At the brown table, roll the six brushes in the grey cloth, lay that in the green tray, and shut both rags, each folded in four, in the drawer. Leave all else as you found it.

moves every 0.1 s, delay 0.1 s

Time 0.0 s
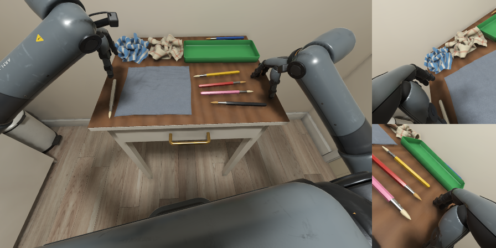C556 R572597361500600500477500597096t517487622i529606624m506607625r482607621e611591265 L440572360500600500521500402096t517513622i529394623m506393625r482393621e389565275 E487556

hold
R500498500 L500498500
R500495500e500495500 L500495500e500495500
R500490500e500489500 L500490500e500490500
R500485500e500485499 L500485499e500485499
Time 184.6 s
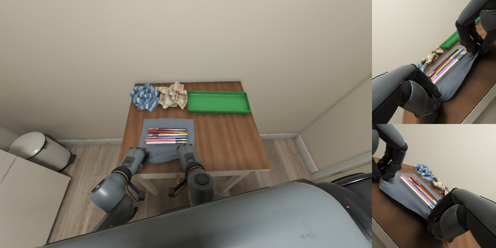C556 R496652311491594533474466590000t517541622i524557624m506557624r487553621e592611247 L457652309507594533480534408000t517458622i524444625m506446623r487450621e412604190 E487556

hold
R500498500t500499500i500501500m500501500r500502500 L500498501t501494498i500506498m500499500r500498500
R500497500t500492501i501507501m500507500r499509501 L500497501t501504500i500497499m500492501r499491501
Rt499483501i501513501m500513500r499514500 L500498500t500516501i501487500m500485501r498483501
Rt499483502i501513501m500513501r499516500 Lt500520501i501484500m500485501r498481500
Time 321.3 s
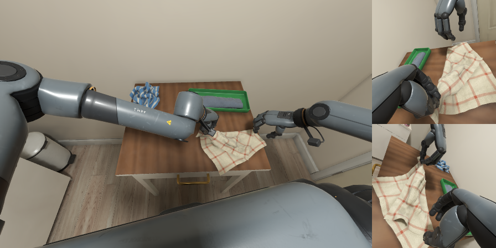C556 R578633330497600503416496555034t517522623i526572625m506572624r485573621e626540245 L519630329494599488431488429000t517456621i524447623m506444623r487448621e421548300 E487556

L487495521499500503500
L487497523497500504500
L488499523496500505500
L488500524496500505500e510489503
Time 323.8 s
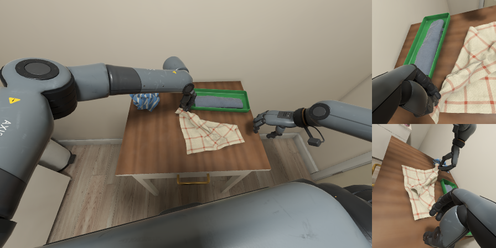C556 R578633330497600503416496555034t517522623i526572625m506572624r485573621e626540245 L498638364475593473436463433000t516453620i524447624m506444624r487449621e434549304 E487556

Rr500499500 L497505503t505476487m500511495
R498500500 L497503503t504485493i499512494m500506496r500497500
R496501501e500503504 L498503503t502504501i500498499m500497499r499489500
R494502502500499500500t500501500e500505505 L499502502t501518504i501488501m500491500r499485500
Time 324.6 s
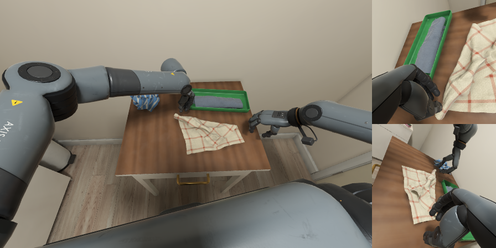C556 R574635331497600502415496553033t517522623i526572625m506572624r485572621e625542248 L496638366476594475436466432013t517468624i525438625m506438625r486437621e433550303 E487556

R489502504500498500500e500503510 L500492488505498496500
R490504503e500505508 L503494481505496496500t500504500m500497500
R491504503500499501500e500504507 L505491476506495494500
R490504503500498501500e500501509 L505492472507495494500
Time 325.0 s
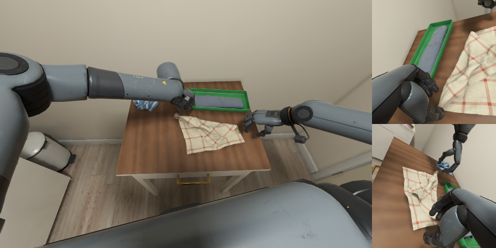C556 R570636333496600502414496551033t517522623i526572625m506572624r485572621e626543252 L497635359484597482436476427032t517478624i526428625m506429625r485429621e424545301 E487556

R490503503500498500500e499501512 L505496469507495494500
R489503503500498500500e499500511 L506502469506496494500
R489504504500498500500e499498512 L508505470505497495500
R490504504 L509508471505497496500
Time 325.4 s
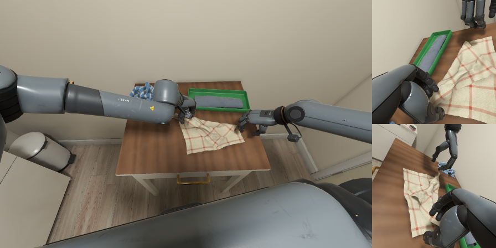C556 R565638334496600502412496548033t517522623i526572625m506572624r485572621e626544257 L500634347493599492440489421033t517478623i526428625m506429625r485429621e414545298 E487556

R491504504500499500500 L508510471505497497500
R490504503500498500500 L508511470504497497500
R490503503500498500500 L508509471504497497500
R491503502e499503507 L507508476504498497500
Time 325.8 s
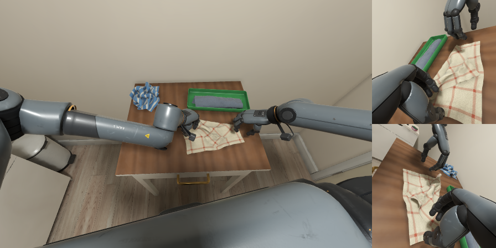C556 R561640336496600502411496546033t517522623i526572625m506572624r485572621e624543263 L504638334499600499443498418033t517478623i526428625m506429625r485429621e408556294 E487556

R493502502500499500500e499503506 L505507481503499498500
R495501502 L503506486502499498500
R497501501 L502504491502499499500
R499501500 L501502496
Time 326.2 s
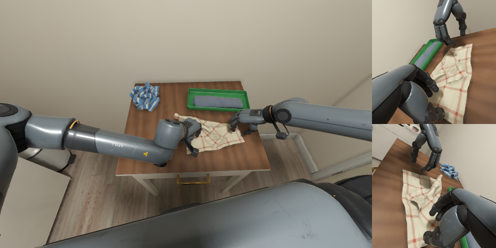C556 R559641337496600501411496545033t517522623i526572625m506572624r485572621e624545265 L507641326502600503445504417033t517478623i526428625m506429625r485429621e406564291 E487556

hold
hold
hold
R500502500 L500502500
R500505499 L500505499
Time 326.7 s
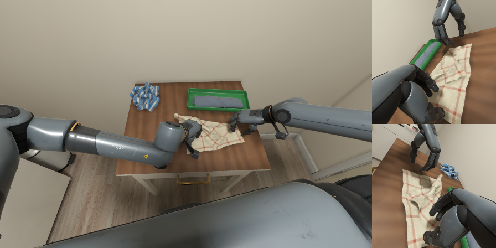C556 R558641337496600501411496545033t517522623i526572625m506572624r485572621e624545265 L507641326502600504445504417033t517478623i526428625m506429625r485429621e406565291 E487556

R501509499 L501509498
R501511499 L501511498e502505500
R501513498501501500500 L501513499499501500500
R501514498 L500514499
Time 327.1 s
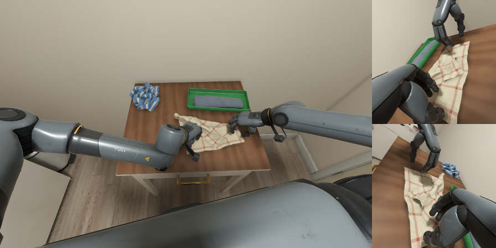C556 R559645336496600501411496545033t517522623i526572625m506572624r485572621e624549265 L507645325502600504445504417033t517478623i526428625m506429625r485429621e407567291 E487556

R500514498500501500500 L500514499500501499500
R500513498 L501513498
R500511498500501500500 L501511498
R501509498 L500509499
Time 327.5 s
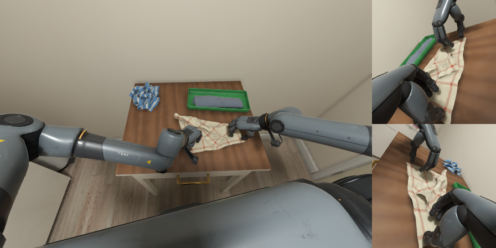C556 R559651335496600502411496546033t517522623i526572625m506572624r485572621e625554264 L508651324503600503444504417033t517478623i526428625m506429625r485429621e408571290 E487556

R501506499 L500506500
R500504499 L500504500
hold
hold
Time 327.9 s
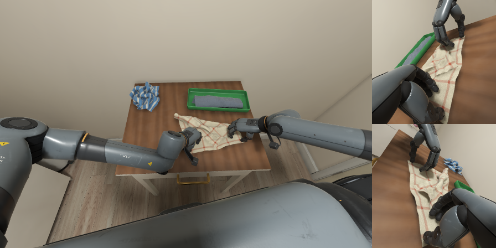C556 R559653335496600502412496547033t517522623i526572625m506572624r485572621e624557263 L508653324503600503444504417033t517478623i526428625m506429625r485429621e408573289 E487556

hold
R500501500 L500501500
R500502500 L500502500
R500503500 L500503500
R500503500 L500503500
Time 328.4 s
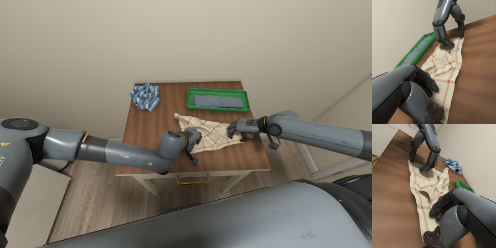C556 R559654335496600502412496547033t517522623i526572625m506572624r485572621e624558263 L508654324503600503444504417033t517478623i526428625m506429625r485429621e409574289 E487556

R500503500 L500503500
R500503500 L500503500
Rt499500500 L500503500
hold
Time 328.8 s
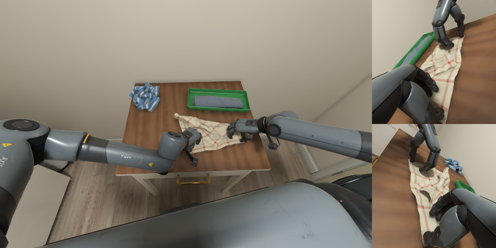C556 R559655335496600502412496547033t517522623i526572625m506572624r485572621e624559263 L508655325503600503444504417032t516478623i526428625m506429625r485429621e409574289 E487556

R500504500
hold
R501503500500500501500
Rt500500501 Lt501501501
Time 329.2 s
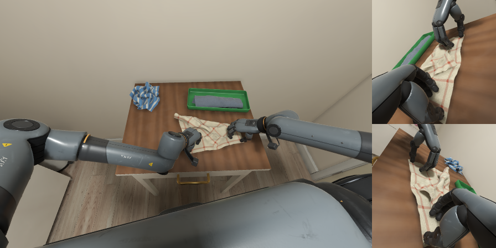C556 R559655335497600502412496547033t516522623i526572625m506572624r485572621e624559264 L508655325503600503444504417032t516477623i526428625m506429625r485429621e409574289 E487556

hold
Lt502501501
hold
R500504501t500502500r500496500 Lt501497500i500502500m500501500r500505500
R499504501t500507499i500497500m500499500r500495500 L501504502t501492498i500505499m500503499r501506500
R498503501t500504499i500498500m500498500r500497500 L502503503t500496500i500505500m500505500r500503500
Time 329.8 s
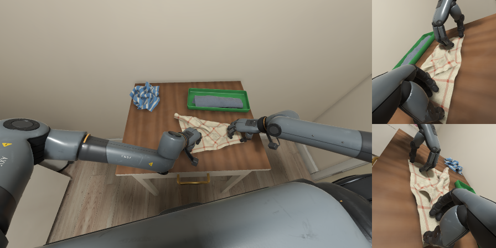C556 R559655335496600502412496547033t517522624i526572625m506572624r485571621e624559264 L508654325503600503444504417032t516477624i526429625m506429625r485430621e409574289 E487556

R497503502t500504500i500495500m500495500r500498500 L502503504t501495499i500502499m500501499r500503500
R497503502t500504500i500495500m500495500r500497500 L502502504t501491498i500504499m500502499r500503500
R498503502i500495500m500495500 L501502503t502484496i499508498m500504499
R498503501t500505500i500495500m500495500r500496500 L501502503
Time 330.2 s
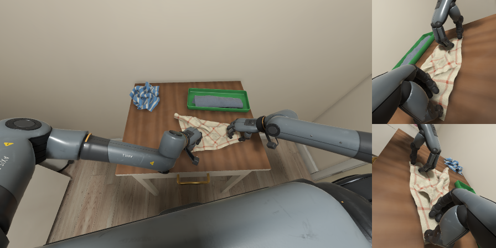C556 R558655336496600502412496547026t517526624i525568625m506568624r486567621e624560264 L508655325503600503444504417023t517472623i525433624m506432624r486435621e410574290 E487556

R497503501t500505500m500496500 L502502503r500502500
R497503501i500495500m500495500r501494500 L502501504t500496499i500503499m500503499r500503500
R496503502t501505500i500495500m500495500r501494500 L502502504m500502500
Rt501505500i500495500m500495500r501494499 Lt500498500i500502500m500502500r500502500
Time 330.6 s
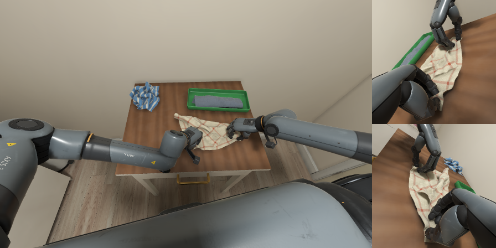C556 R557655336496600502412496547015t516530624i525561625m506562625r486562621e624561264 L509655327503600503444504417002t518458620i525441622m506437623r486438621e411575290 E487556

Rt501505500i499495500m500495500r501494499 L501502501t500497499i500502500r500502500
Rt500505500i499495500m500495500r501494500 L500503501i500503500m500501500
Rt500506500i499494500m500495500 Lt500496499r500502500
R500503500t500506500i499494500m500494500r500495500
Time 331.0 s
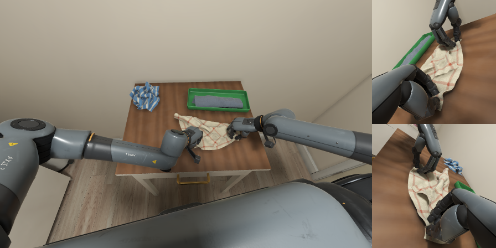C556 R556655337496600502412495547003t517535624i524555625m506556625r487554621e624562264 L510656327503600504444505417000t518457620i524443622m506440622r486441621e411575290 E487556

Rt500506500i499494499m500494500r500495500 Li500503499m500501500r500502500
Rt501507499m500495499 Lt500495499
Rt501507498i500495498m500498499 Lm500502500
Rt502513496i499491497m500497499
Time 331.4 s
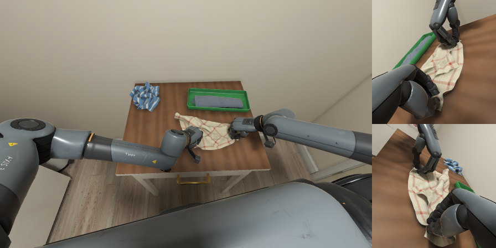C556 R556655337496600502412495547000t516539625i524552625m506549625r487548621e624562264 L510655327503600504444505417000t518457620i525442623m506441623r487443621e411575290 E487556

Rt503519493i499488495m500496498 Li500504499
Rt503519493i499487495 Li500505499r500501500
Rm500495497 Lt501495498m500501500
hold
Lm500502500
L500502500
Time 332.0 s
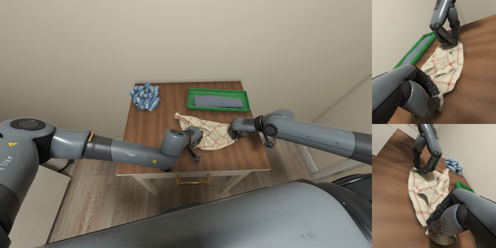C556 R556655337496600502412495547000t515542624i524549624m506549624r487547621e624562264 L510655327503600504444505417000t518457620i524443623m506442623r487444621e411575290 E487556

R500501500 L499501500r500501500
R500498500 L500499501t501494498i500505499
R500496500 L500496500
R500494500 L500493500t501493498i500506499
R500492500 L499491500m500502500r500501500
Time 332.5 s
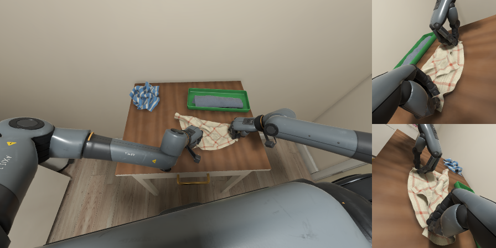C556 R556654336496600502412495547000t515542624i524549624m506549625r487547621e624561264 L510654327503600503444504417000t518457621i524443624m506443623r487445621e411575290 E487556

R500493500 L500492500
R499495500 L500494499t501492497i499507497r500502500
R500496500 L500496500m500502499
hold
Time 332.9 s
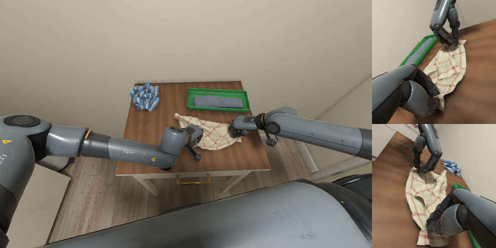C556 R556651337496600502412495547000t515542624i524549624m506549625r487547621e624558264 L510651327503600503444504417000t518457621i524443624m506443624r487446621e410573290 E487556

R500499500t502501500i500502500m500502500r500504500 L500499500
hold
hold
hold
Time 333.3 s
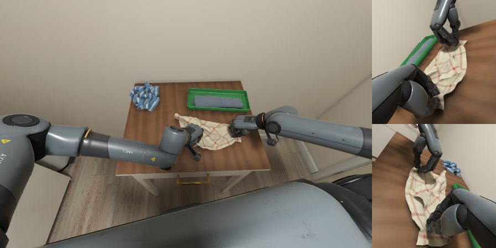C556 R556650336496600502412495547000t516540624i524550625m506551625r487551621e624557264 L510651327503600503444504417000t518457621i524443624m506443624r487447621e410572290 E487556

Rt501502499i500502500
hold
Rt501502499
hold
Rt501503499
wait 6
Rt501503499
Ri500503500
Ri500503500
Ri500503500
Ri500503500
Ri500503500
Ri500503500
Ri500503500
Ri500503500
Ri500503500
R500499500500501500500t501502499i501507502m500501500r500502500
R500499499501502500500t500495499i501511501m500507500r499508500
R501499499501503500500t500486500i502517501m500514500r499511500
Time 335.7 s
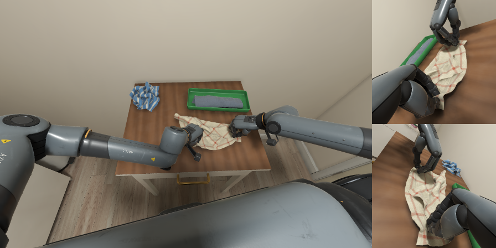C556 R556650337496600502412495547000t515540624i524550625m506551625r487552621e624557264 L510651327503600503444504417000t518457621i524443624m506443624r487447621e410572290 E487556

R502498498500505501500t500484500i502517500r499514500
R502497498501507501500i501511499m500511500r499509500
R501497498501508501500t501495500m500506500r499506500
R501497498501507501500t501499500
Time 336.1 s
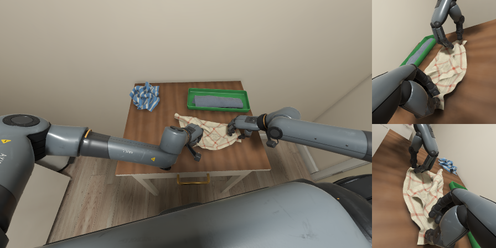C556 R556650336495600503415494552023t515526623i525568626m506564625r486565621e625556262 L510651327503600503444504417000t518457621i524443624m506443624r487447621e410572290 E487556

R501497498501506501500i500499500
R501498498501504500500i500499500
R501499499500503500500
R501500500t500501501
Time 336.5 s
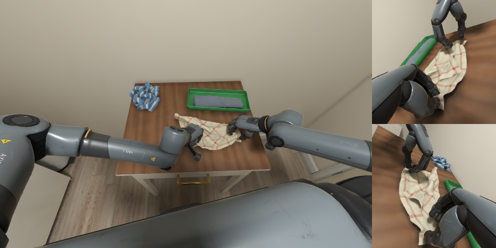C556 R557648335494600505421492561028t516524623i526569625m506569625r486568621e625558256 L510651327503600503444504417000t518457621i524443624m506443624r487447621e410572290 E487556

R500503500
R500506500
R500507501
R500508501
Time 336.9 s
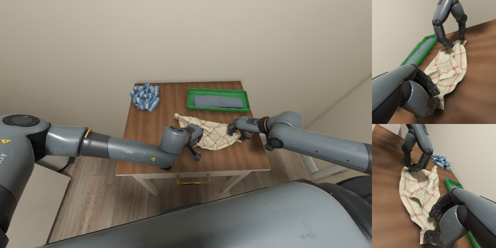C556 R557650335494600505422492562027t516525624i526569625m506569625r486568621e625560256 L510651327503600503444504417000t518457621i524443624m506443624r487447621e410572290 E487556

R500508500
R500506500
R500504500
R500502500
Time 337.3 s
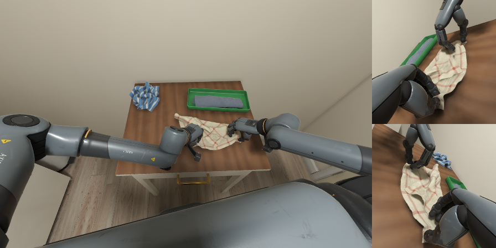C556 R557653335494600505422492562027t516525624i526569625m506569625r486568621e624563256 L510651327503600503444504417000t518457621i524443624m506443624r487447621e410572290 E487556

hold
hold
hold
R499501500
R499503500
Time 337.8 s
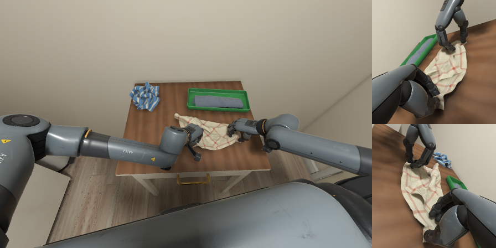C556 R557653335494600505422492562027t516525624i526569625m506569625r486568621e624564256 L510651327503600503444504417000t518457621i524443624m506443624r487447621e410572290 E487556

R500503500
R500503500
R500503500t501500499
R500504500
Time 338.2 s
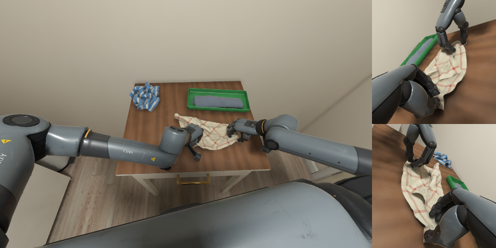C556 R557654336494600505422492562027t516525624i526569625m506569625r486568621e624565256 L510651327503600503444504417000t518457621i524443624m506443624r487447621e410572290 E487556

R500503500
hold
hold
hold
R500503500t501501501
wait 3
Rt501503500i500497500m500498500r500498500
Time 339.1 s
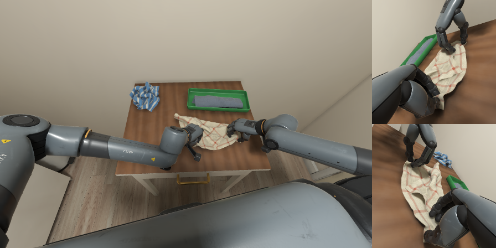C556 R557654336495600505422493562028t517525624i526569625m506569625r486568621e624565256 L510651327503600503444504417000t518457621i524443624m506443624r487447621e410572291 E487556

R500503500t501506499m500499500r500494500
R499503501t501512497i500494498m500497499
R498503502t501517495i499491497m500495498r500496500
R497502502m500496499
R497501502t501507498r500499500
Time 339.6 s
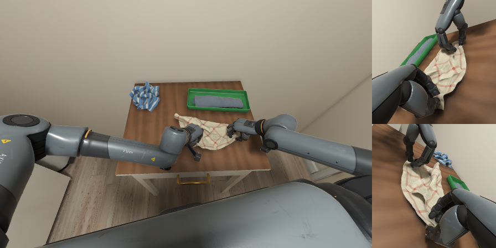C556 R556655336494600505422493562011t517536621i525562623m506565624r486563621e624566256 L510651327503600503444504417000t518457621i524443624m506443624r487447621e410572290 E487556

R498501501i500498500m500498500r500498500
R498502502t500502500
R497503502t500502500i500498500m500498500r500498500
R498503501t500503500i500498500m500498500r500498500
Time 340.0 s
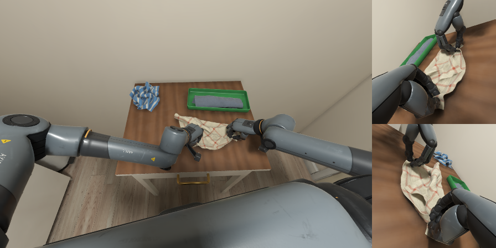C556 R555656337494600505422492562001t518542619i525558622m506562623r486561621e623568257 L510651327503600503444504417000t518457621i524443624m506443624r487447621e410572290 E487556

R500504500i500497500r500498500
R500504500t501503499m500498500r500498500
R500503500t501504499i500496499m500498500r500498500
Rr500498500
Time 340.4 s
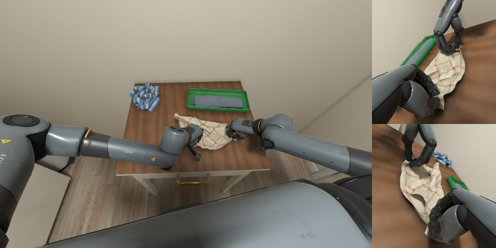C556 R555656338494600506422492562000t518543620i524557623m506560623r486558621e623569257 L510651327503600503444504417000t518457621i524443624m506443624r487447621e410572291 E487556

Rm500499500
Rt501505499i500496499m500499500
Rr500499500
Ri500495499m500499500
R501502500t501505499m500498500r500499500 L500498501
R501500500t501506498i500494498r500499500 L500496502500501500500
